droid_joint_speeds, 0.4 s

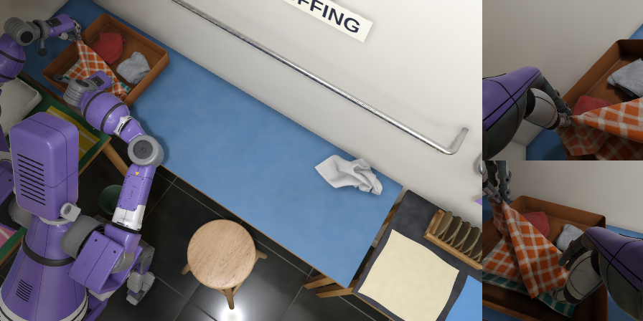R joints 138 -9 -85 75 63 -77 103, 561 246 892, -2 41 -91, 99 -12 -8, 37, tips 15 21 124, 21 74 125, 4 74 125, -12 74 122. L joints 127 62 -62 75 82 -63 -11, 682 403 943, 28 6 -96, -92 31 -24, 0, tips 14 -38 126, 21 -50 126, 7 -50 125, -13 -46 122. Torso joints 217. Base. Camera 156 -570 2126, 31 16 -93, 49 -87 1

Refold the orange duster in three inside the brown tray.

[-0.16, -0.07, -0.06, 0.05, -0.34, 0.13, 0.68, 0.61, 0.000, -0.010, 0.002, 0.000, 0.001, 0.000, 0.000, 0.001, 0.003, 0.000, 0.000, 0.000, 0.00, 0.00, 0.00, 0.00, 0.00, 0.00, 0.00, 1.00, 0.000, 0.000, 0.000, 0.000, 0.000, 0.000, 0.000, 0.000, 0.000, 0.000, 0.000, 0.000, 0.000, 0.000, 0.000, 0.000]
